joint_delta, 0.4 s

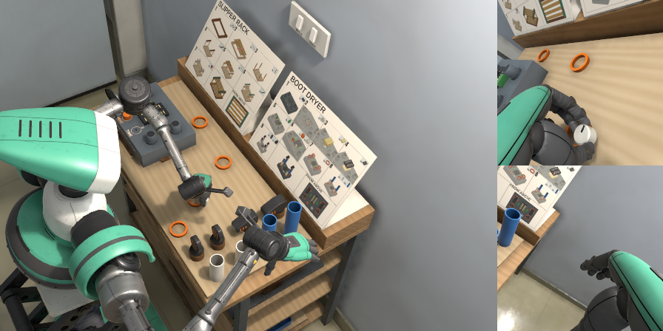R joints 57 106 -21 115 100 -74 20, 431 -412 1104, 0 0 -100, 100 0 0, 96, tips 15 -12 123, 21 106 124, 4 106 125, -13 107 122, -28 104 102. L joints 108 14 -111 108 69 -100 145, 446 24 836, 1 0 -100, -64 -77 0, 19, tips 15 -28 124, 24 -62 125, 5 -62 125, -9 -40 61, -21 -40 55. Torso joints 201. Base. Camera -104 -943 2378, 38 51 -77, 84 -54 5

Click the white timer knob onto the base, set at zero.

R501501499501500500500500 L563687472621477522427485t503474491i498513496m500513495r500499496l500499497 B500500500
